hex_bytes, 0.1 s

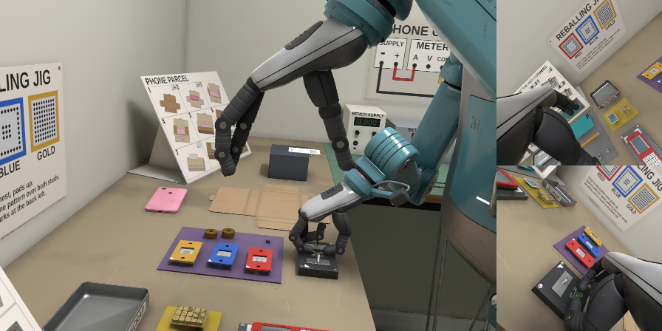R 148 362 743, -1 100 0, -100 -1 5, 7, tips 18 31 106, 18 61 107, 7 44 65. L 48 114 448, 8 100 0, 100 -8 -3, 96, tips 15 12 123, 21 -106 124, 4 -106 125. Base. Camera 374, 2 26 96, 100 -7 0

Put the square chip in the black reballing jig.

8027FE7FB800800800E818017EC80280681D7FF800800800800800800800800800000800800800800800800800800800800800800
